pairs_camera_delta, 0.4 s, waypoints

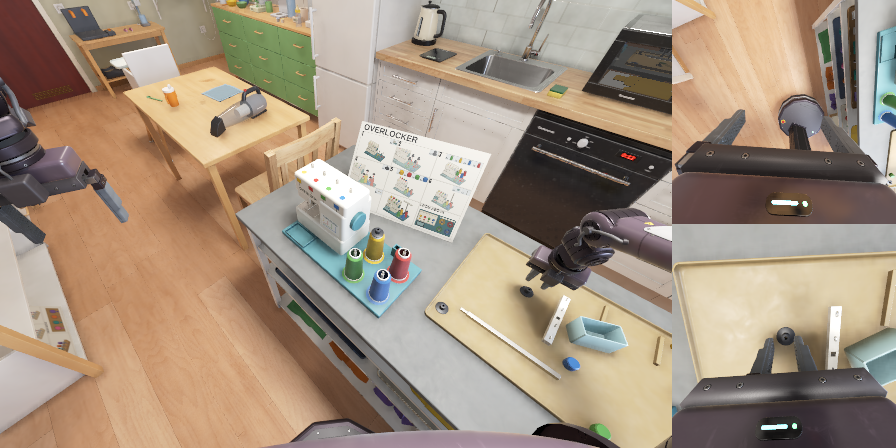R 556 157 744, 13 52 84, 75 50 -43, 29. L -421 0 444, 0 69 72, 92 -28 26, 110. Base. Head -6 48. Camera 730, 0 -66 -75

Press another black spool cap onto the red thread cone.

R: position x=+0 y=+8 z=+7 | L: position x=+0 y=+0 z=+0 rotation rx=+0.0 ry=+0.0 rz=+0.0
